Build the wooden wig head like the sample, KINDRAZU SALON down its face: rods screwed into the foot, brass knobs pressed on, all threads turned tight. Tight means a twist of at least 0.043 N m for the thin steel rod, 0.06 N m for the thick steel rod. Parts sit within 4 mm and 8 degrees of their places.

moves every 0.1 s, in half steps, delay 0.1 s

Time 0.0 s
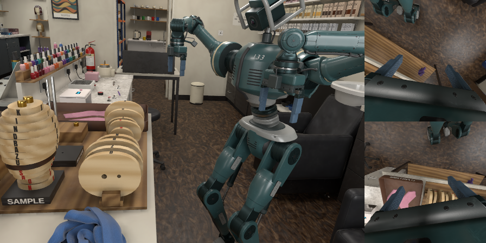C519 R493555570500600500550500413110e513497642 L573558437500600499550499413110e648504429

hold
R500496500 L500496500
R500484500e500484500 L500484500e500484500
R500466500e500466500 L500466500e500466500
R500452500e500454500 L500452500e500454500
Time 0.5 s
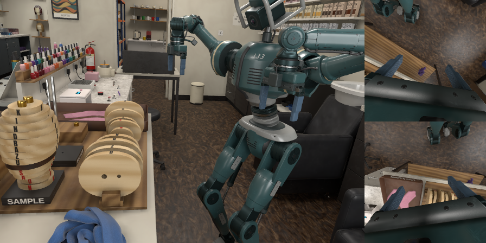C519 R493551570500600500550500413110e514494642 L573555437500600499550499413110e648501429

R500444500e503452500 L500444500e500450503
R500450500e503454500 L500450500e500454503
R500460500e500458500 L500460500e500460500
R500460500e500458500 L500460500e500458500
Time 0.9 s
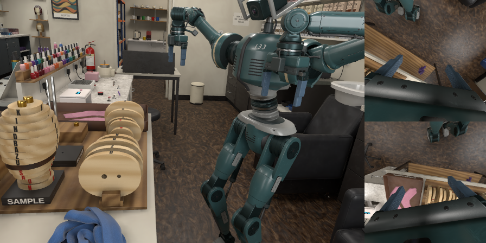C519 R493540570500600500550500413110e514484642 L573544437500600499550499413110e648491430

R500460500e500460500 L500460500e500460500
R500460500e500460500 L500460500e500460500
R500466500e497462500 L500466500e500464497
R500478500e496468502 L500478500e500470497
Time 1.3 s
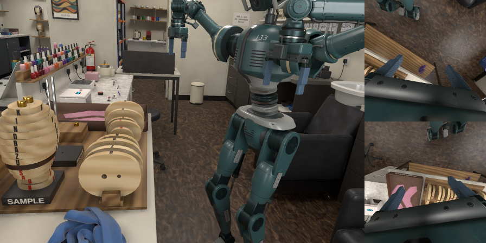C519 R493532570500600500550500413110e514476642 L573536437500600499550499413110e648483429

hold
hold
hold
hold
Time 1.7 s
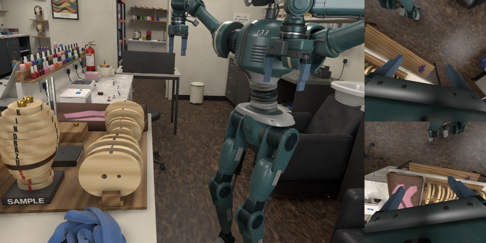C519 R493531570500600500550500413110e513474642 L573535437500600499550499413110e648481429

hold
B502501501
B510503505
B523506511
B536509517
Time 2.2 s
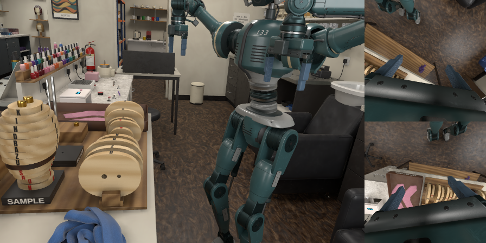C519 R492531568500600500550500414110e509474638 L572535436499600499550499414110e646481427

B547513522
B555515525
B561517528
B563518529
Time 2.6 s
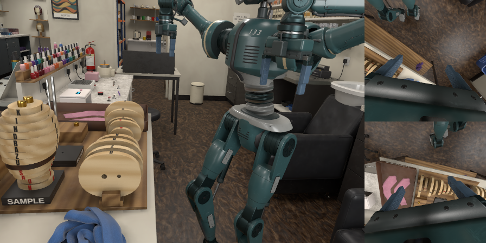C519 R476531546500600500556500417110e487474616 L565535419500600499556499417110e639481414

B562518529
B560517529
B554515526
B545513521
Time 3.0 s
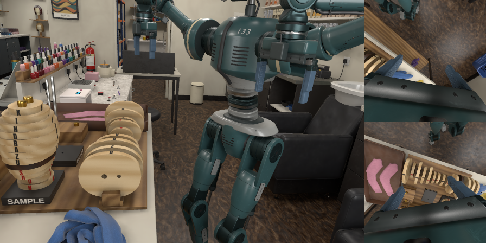C519 R457531516500600501563500422110e463474587 L557535397500600499563500422110e631481400

B535510516
B523506511
B510503505
hold
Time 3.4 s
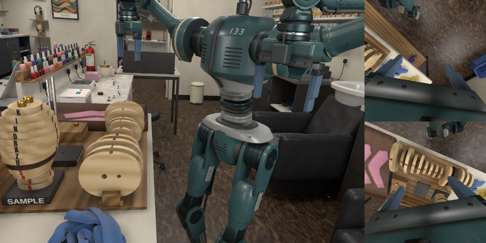C519 R449531500500600501566500425110e454474575 L553535385500600499566500425110e629481393

hold
hold
hold
hold
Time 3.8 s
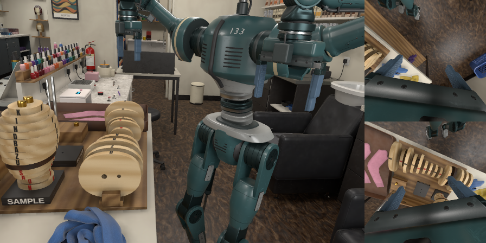C519 R449531501500600500566500425110e455474575 L554535386500600499566499425110e629481393

hold
hold
hold
R497498500500502500500
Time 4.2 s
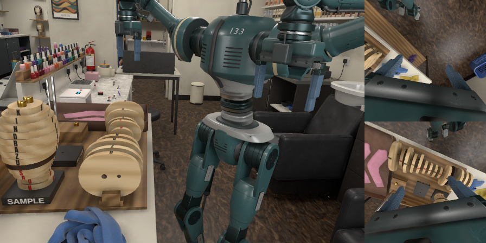C519 R449531500500600500566500425110e455474575 L554535386500600499566499425110e629481393

R490496502497504500500
R483494504496508499500
R478492505493510499500e506510515
R469490505490512499500e510510519
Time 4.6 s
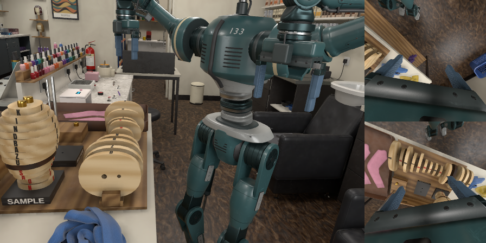C519 R446530501501600497562498422110e455476577 L554535386500600499566499425110e629481393

R464488509488516498500e510516522
R458486512487518497500e508522525
R452486517485520496500e508526528
R445488519483522496500e508532528
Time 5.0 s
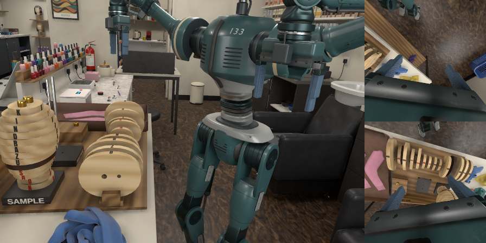C519 R438527503502599488552488415110e457480582 L554535386500600499566499425110e629481393

R442490522481524494500e508536528
R438492526480526493500e506542526
R437498528481526492500e502548525
R436504529479524490500e499550520
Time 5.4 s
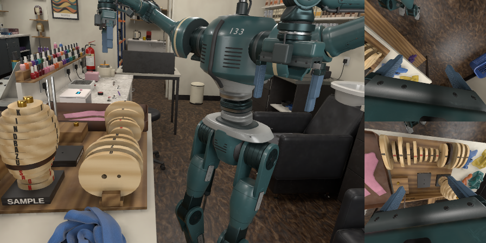C519 R425526509504596473535473410110e458489588 L554535386500600499566499425110e629481393

R434510528481524489500e496550515
R436518527481522489500
R437526522480522486500e489560507
R438532518480520486500e483560499
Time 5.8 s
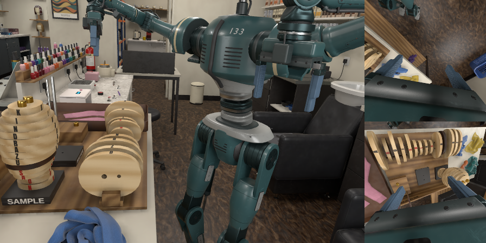C519 R412530514507590458517457411110e456501590 L554535386500600499566499425110e629481393

R438540511483516486500e478556489
R442544501486514486500e474552481
R447546492487512484500e469550474
R449548483490510487500e466542466 Le502498501
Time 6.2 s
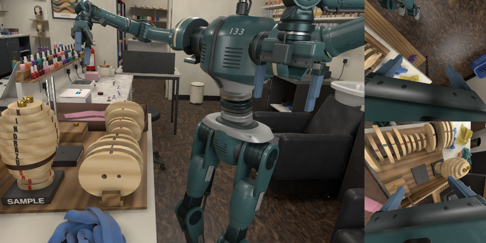C519 R399538514512584447502446416110e451512587 L554535386500600499566499425110e629481393

R450546476495506488500e463534461
R449540467496504489500e458524451
R453538460499502492500e459514447
R457530461504502495500e461504446
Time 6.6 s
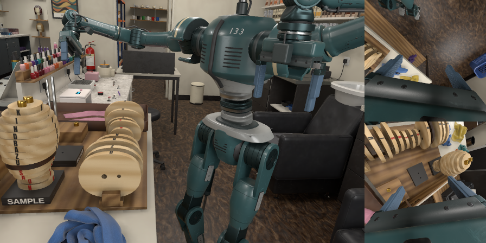C519 R389547508517581444495444417110e443518577 L554535386500600499566499425110e629481393

R459522462507502498500e463494445
R459512462510502501500e464484443
R457502467513500503500e468476442
R457494474516500506500e473470443
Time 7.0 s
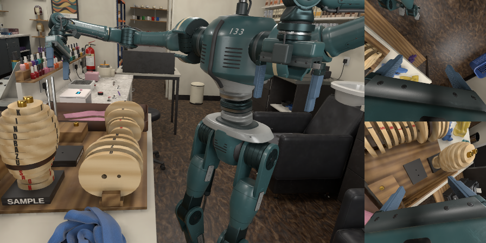C519 R381550500517585450494450414110e436515565 L554535386500600499566499425110e629481393

R457488482516500509500e477462447 Le498496499
R460486495519500511500e483460452
R461486509522500511500e489460457
R465486520524500512500e491460464
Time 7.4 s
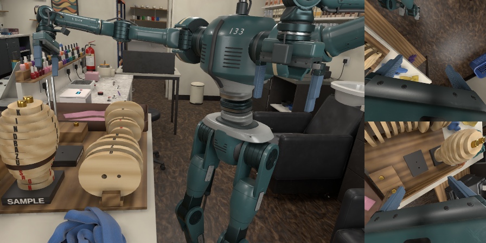C519 R372547498512592462498462408110e432507554 L554535386500600499566499425110e629481393

R467488530525498511500e496464468
R472490536526498509500e496470471
R476490540525498508500e499470476
R479490543523498507500e501474480
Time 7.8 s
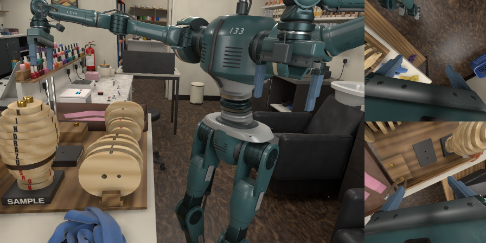C519 R366544505505598479501479402110e431500548 L554535386500600499566499425110e629480393

R481488544520498507500e499478483
R485488540519498506500e499482486
R486488535517498504500e502486486
R490488531516498503500e502486486
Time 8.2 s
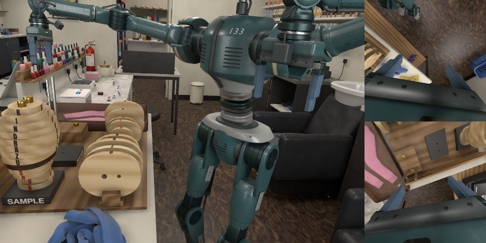C519 R362542514502600493503493400110e431496544 L554535386500600499566499425110e629480393

R492488525512498502500
R496492517509498502500
R497496513
R498498506
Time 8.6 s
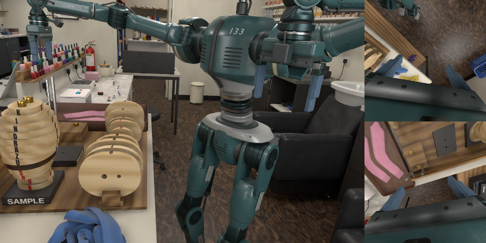C519 R361540518500600500504500400110e432494543 L554535386500600499566499425110e629481393

hold
hold
hold
R500500500502500501460
R500504500502500501460
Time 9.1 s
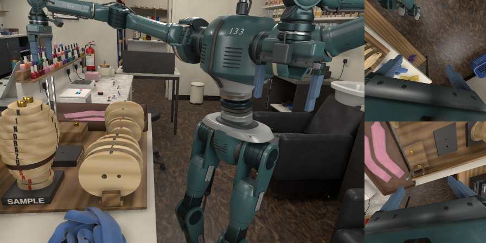C519 R361540518500600500504500400108e432494543 L554535386500600499566499425110e629481393

R500506500500500500460
R500512500500500500460
R500516500500500500460
R502520501500502500460
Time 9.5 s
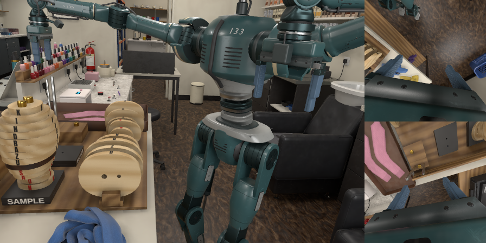C519 R361541518500600500504500400077e432495544 L554535386500600499566499425110e629481393

R502522501500502500462
R500522500500500500500
R500522500
R500522500
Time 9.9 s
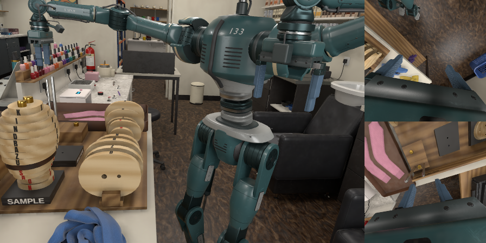C519 R361546518500600500504500400041e431497545 L554535386500600499566499425110e629481393

R499518502
R500514500
R500508500
R500504500
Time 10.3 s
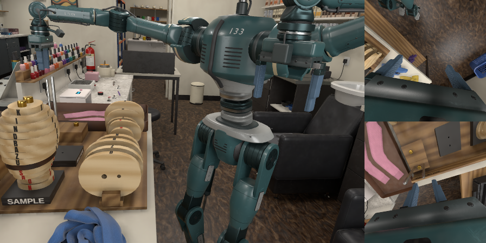C519 R361549518500600500504500400034e431498546 L554535386500600499566499425110e629481393

hold
hold
hold
R503512503
R505526504
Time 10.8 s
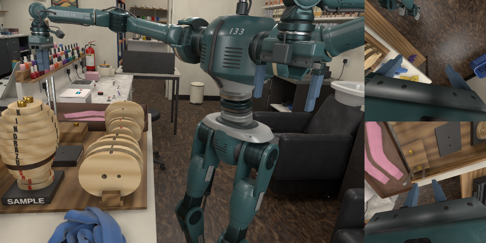C519 R362551519500600500504500400034e431499547 L554535386500600499566499425110e629481393

R505544507
R505556507
R503560505
R500552503
